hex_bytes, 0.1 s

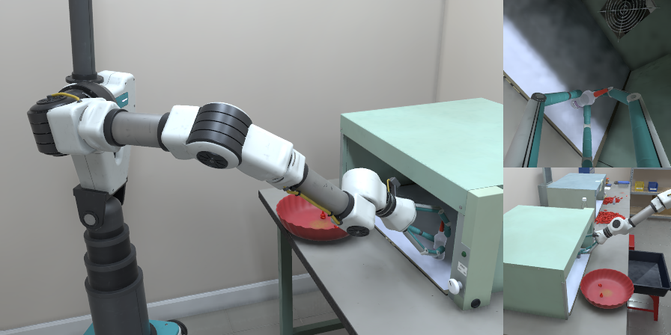R 432 628 1057, 74 62 27, 50 -25 -83, 26, tips 0 -18 199, 18 10 199, -17 10 199. Camera 685, -2 37 93, 100 4 0

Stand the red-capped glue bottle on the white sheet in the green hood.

800800800800800800EF7800800800800800800800800800
